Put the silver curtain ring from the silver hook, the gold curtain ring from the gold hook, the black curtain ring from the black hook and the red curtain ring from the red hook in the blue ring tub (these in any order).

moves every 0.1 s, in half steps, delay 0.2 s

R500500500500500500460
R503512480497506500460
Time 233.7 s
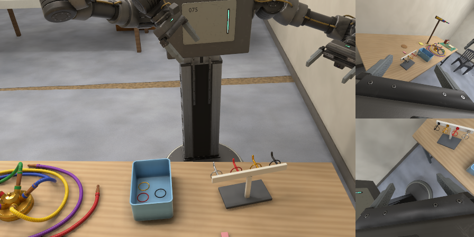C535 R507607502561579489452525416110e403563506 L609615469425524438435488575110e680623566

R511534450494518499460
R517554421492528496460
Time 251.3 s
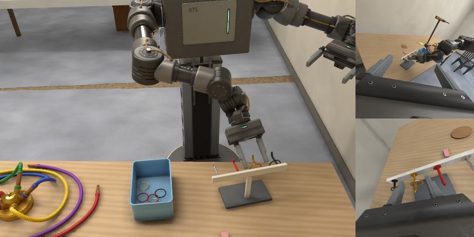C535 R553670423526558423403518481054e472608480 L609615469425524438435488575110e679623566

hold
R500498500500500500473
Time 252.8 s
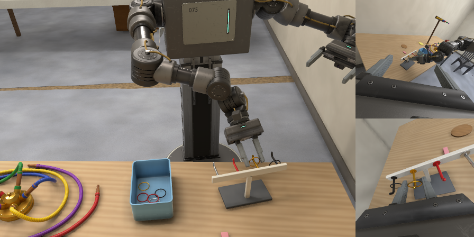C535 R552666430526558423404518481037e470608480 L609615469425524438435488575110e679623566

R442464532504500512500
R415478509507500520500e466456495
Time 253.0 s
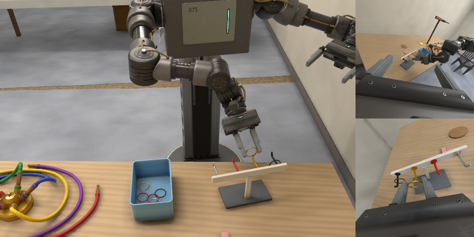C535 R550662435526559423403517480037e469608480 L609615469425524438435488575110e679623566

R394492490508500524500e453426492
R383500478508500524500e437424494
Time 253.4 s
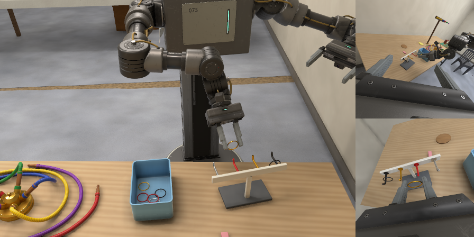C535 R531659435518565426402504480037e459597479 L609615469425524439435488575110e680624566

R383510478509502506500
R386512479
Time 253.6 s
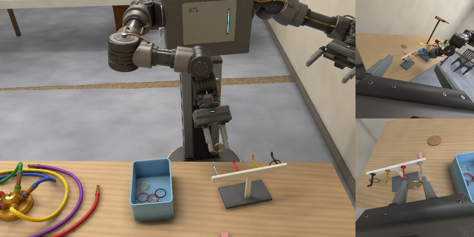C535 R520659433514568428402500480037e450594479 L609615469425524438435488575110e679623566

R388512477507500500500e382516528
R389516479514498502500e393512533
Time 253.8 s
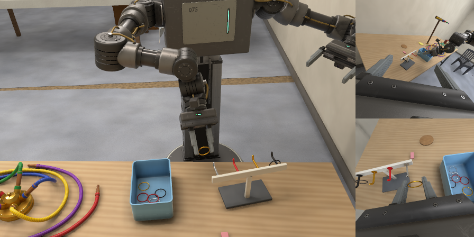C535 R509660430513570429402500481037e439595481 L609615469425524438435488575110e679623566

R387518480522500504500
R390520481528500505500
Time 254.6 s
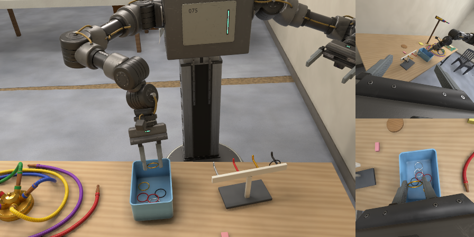C535 R473667424510587452402500480037e416595490 L609615469425524438435488575110e680624566

hold
hold
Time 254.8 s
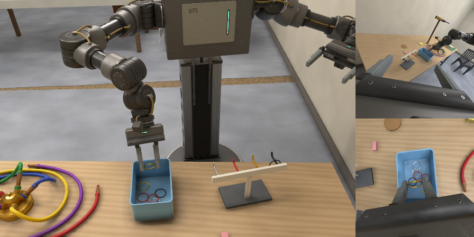C535 R472667424510587452402500481037e416595490 L609615469425524438435488575110e680624566

hold
R500526497506500501500
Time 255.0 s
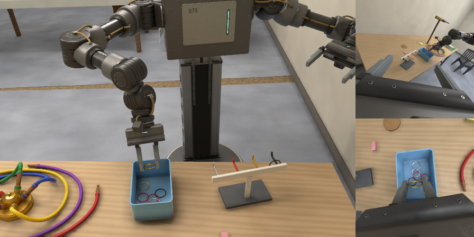C535 R473667424509587452402500481037e416595490 L609615469425524438435488575110e680624566

R501552494513500501500
R501574492517500503500
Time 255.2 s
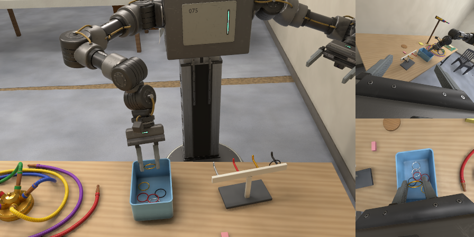C535 R473669424509588453402500481037e417596490 L609615469425524438435488575110e680624566

R502578489517500503500
R503572493514498502500
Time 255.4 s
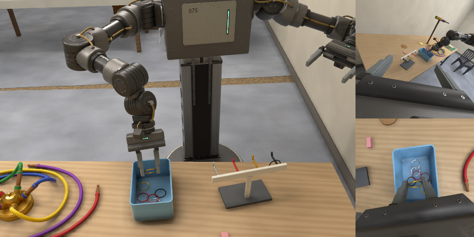C535 R473678423508591460402500481037e420599488 L609615469425524438435488575110e680624566

R500558497510500503500
R500546500504500502500
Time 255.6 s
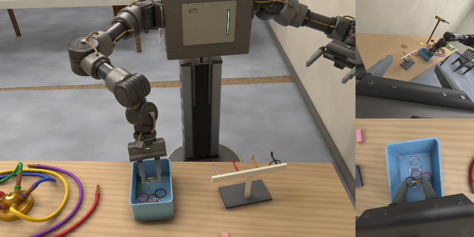C535 R473685422507593464402500481037e423603487 L609615469425524438435488575110e680624566

R499536498502500499517
R500524500
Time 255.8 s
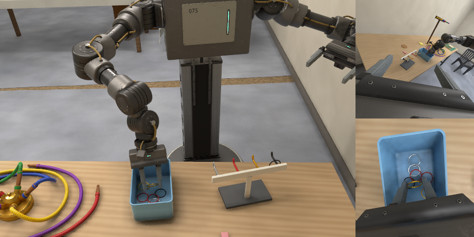C535 R473688422507593465402500481037e425605486 L609615469425524438435488575110e680624566

R498508501500500500500
hold
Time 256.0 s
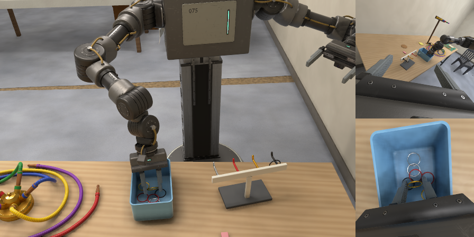C535 R473691422507594465402501481047e426607486 L609615469425524438435488575110e680624566

hold
R500500500
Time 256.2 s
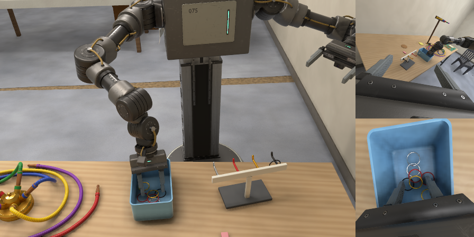C535 R473691422507594465402500481054e426607486 L609615469425524438435488575110e680624566

hold
hold
hold
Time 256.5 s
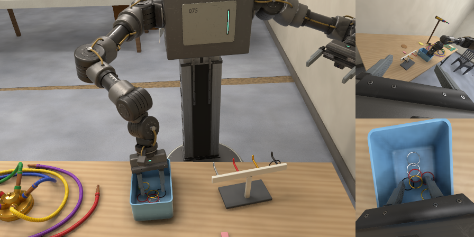C535 R473691422507594465402500481054e426607486 L609615469425524438435488575110e680624566

R500464503494500499500
R500428503489500498500e470458509
R498394504483500497500e461444514
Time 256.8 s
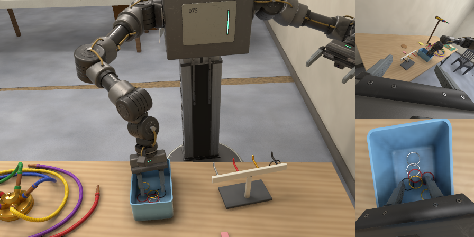C535 R473691422507594465402500481054e425606487 L609615469425524438435488575110e680624566

R505388506480500497500e463442514
R531398509476500495500
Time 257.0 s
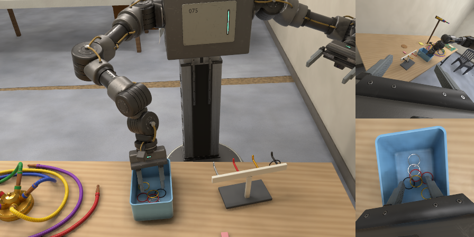C535 R473682422508592461402500481054e421601488 L609615469425524439435488575110e679623566

R563414509474500494500
R591438511472500495500
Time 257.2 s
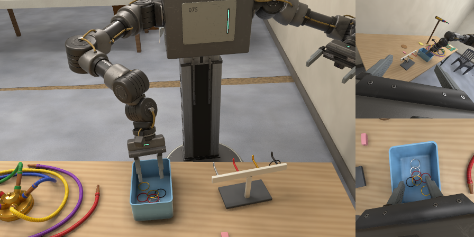C535 R475669423509587452402500481054e418596489 L608614469425524438435488575110e679623566

R607452512469502495500
R614462511471502494500
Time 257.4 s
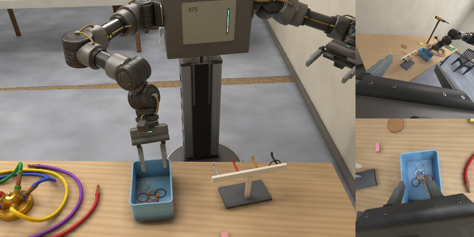C535 R480664424511584446402500481054e420594488 L608615469425524438435488575110e679623566

R615470513474500494500
R617478515480500497500
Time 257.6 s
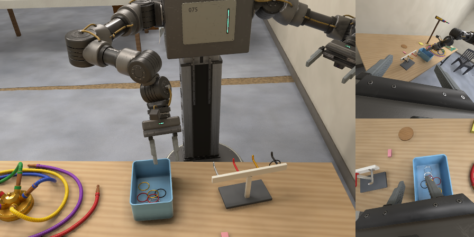C535 R491659425511578438402500482054e427594485 L609615469425524438435488575110e679623566

R618486516489500498500e612490471
R618490513493500497500
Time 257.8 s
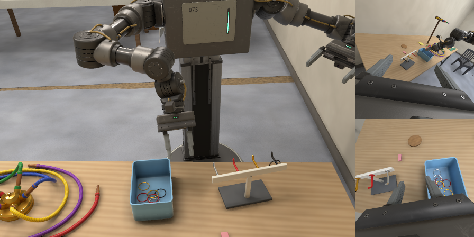C535 R502656426513572432402500481054e436594482 L609615469425524438435488575110e679623566

R618494513494500499500
R618500516494500499500
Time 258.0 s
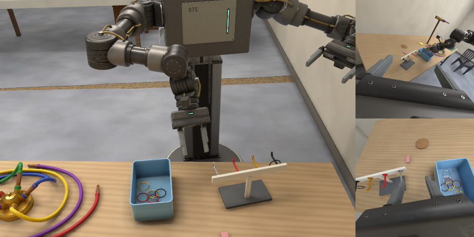C535 R514655428513570430402500482054e447592480 L609615469425524438435488575110e679623566

R616500517494500499500e623486500
R618498516494500492500e611484506
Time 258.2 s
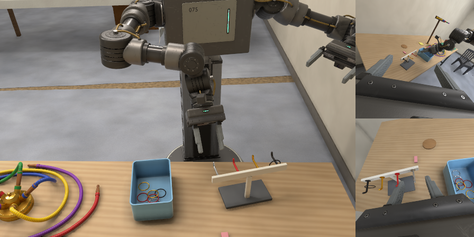C535 R525655429513568428402500482054e459593479 L609615469425524438435488575110e679623566

R619496515491500484500e596496510
R619496515492500479500e583512512
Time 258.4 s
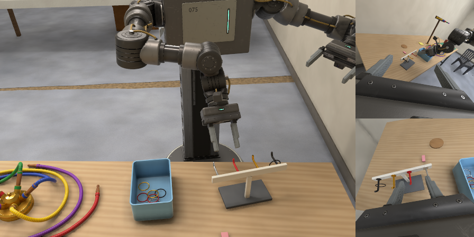C535 R540655431515566427402501482054e470591479 L609615469425524438435488575110e679623566

R615498516492500479500e575530512
R595496513493500480500
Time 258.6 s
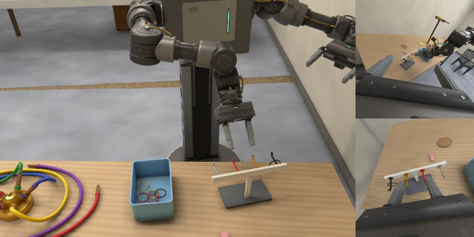C535 R549655432518564425402506482054e479592480 L609615469425524438435488575110e679623566

R571498510494500485500
R541498505
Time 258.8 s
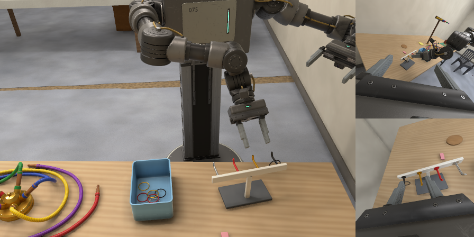C535 R560654434522561424402512482054e485595482 L609615469425524438435488575110e679623566

R518500504
R503500500499498498500
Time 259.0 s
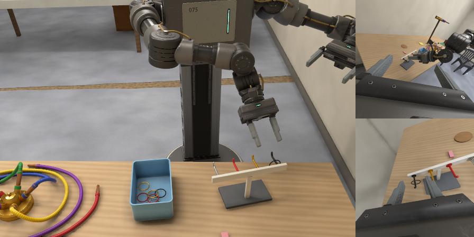C535 R566654434524558423403516482054e488596483 L609615469425524438435488575110e679623566

hold
hold
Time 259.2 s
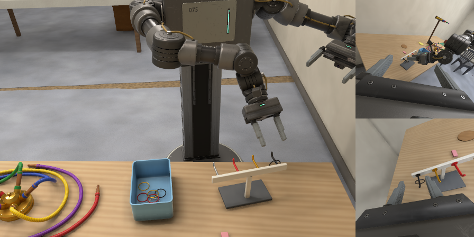C535 R567654435525558422403517481054e489596483 L609615469425524438435488575110e679623566

hold
R502526489502500499500
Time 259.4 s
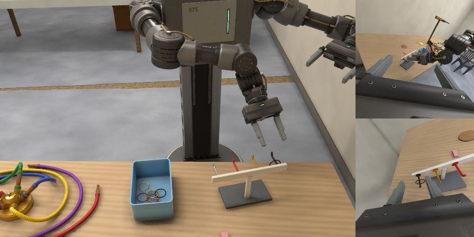C535 R567654434526558422403517481054e488596482 L609615469425524438435488575110e679623566

R504552475
R504566468
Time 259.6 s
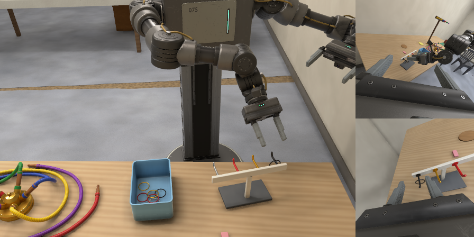C535 R567655434526558423403517481054e488597482 L609615469425524438435488575110e680623566

R505560469
R504554475499498498500
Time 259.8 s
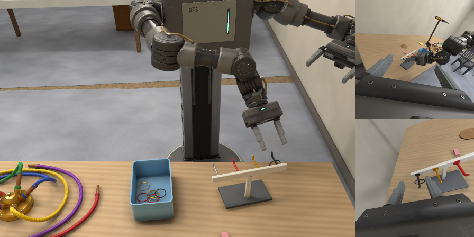C535 R568662431526558423403517481054e489600483 L609615469425524438435488575110e680623566

R505546479
R502528486
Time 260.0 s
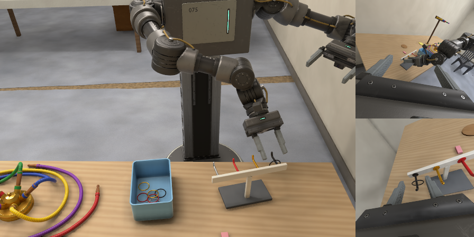C535 R568666428526558423403517481054e489603483 L609615469425524438435488575110e680623566

R501510494
hold
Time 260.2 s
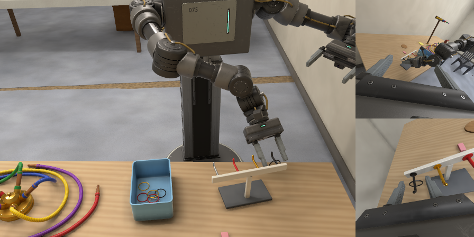C535 R569671426526558423404518480054e490605484 L609615469425524438435488575110e680623566

R498500501500500500473
hold
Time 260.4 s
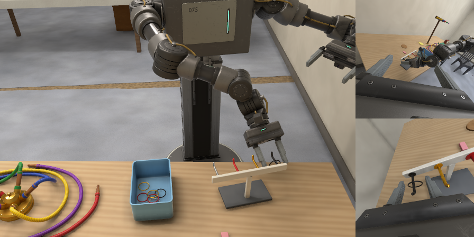C535 R569671426526558423404518480054e490605483 L609615469425524438435488575110e680623566

hold
hold
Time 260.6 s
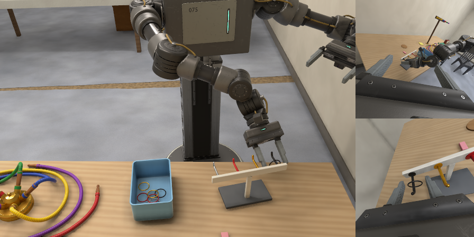C535 R569671426526558423404518480052e490605483 L609615469425524438435488575110e679623566

hold
hold
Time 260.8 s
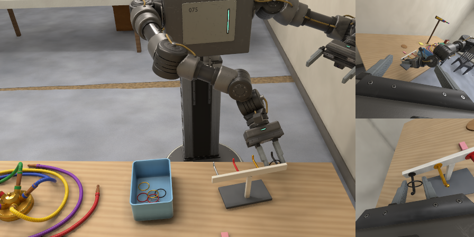C535 R569671426526558423404518480037e490605483 L609615469425524438435488575110e679623566

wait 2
R496482522
R491466546
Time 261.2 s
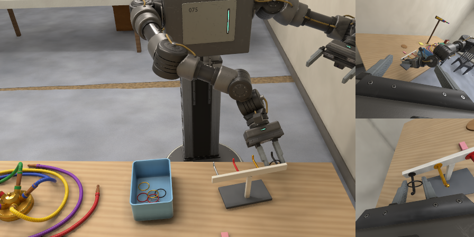C535 R569671426526558423404518480037e490605483 L609615469425524438435488575110e679623566

R488452558
R482450560501500502500
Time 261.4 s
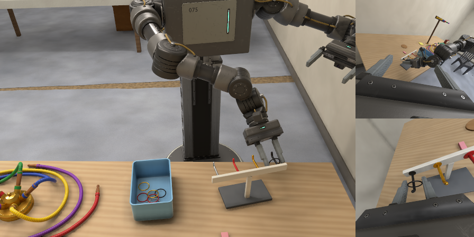C535 R568668430527558423404518480037e488604483 L609615469425524438435488575110e679623566

R460454546502500506500e479474491
R434464528504500512500e466472490
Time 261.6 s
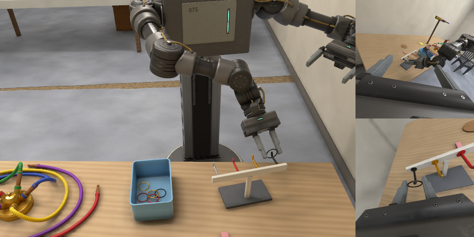C535 R566662438527558423404518480037e486603482 L609615469425524438435488575110e679623566

R405480502506500518500
R389492486508500521500
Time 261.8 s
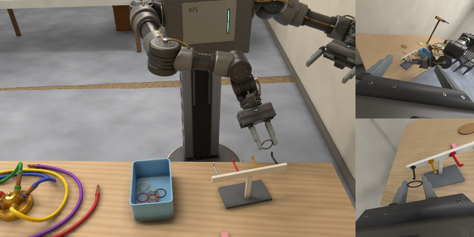C535 R559659440525560424403514480037e483600481 L609615469425524439435488575110e679623566

R379500476509500523500e426458487
R376502476508500521500e421452490
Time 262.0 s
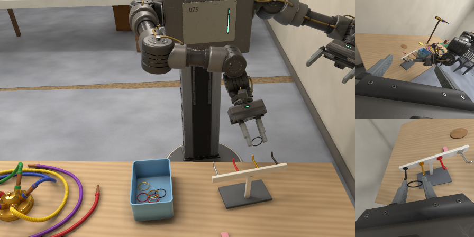C535 R548659438520564426402507480037e476598480 L609615469425524439435488575110e679623566

R378502474508502514500e408468492
R380506478507502507500e391488500
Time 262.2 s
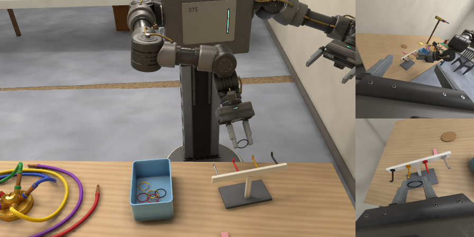C535 R536659436516567427402501480037e469593479 L609615469425524439435488575110e679623566

R382508477507500503500e380500505
R382510477506500501500
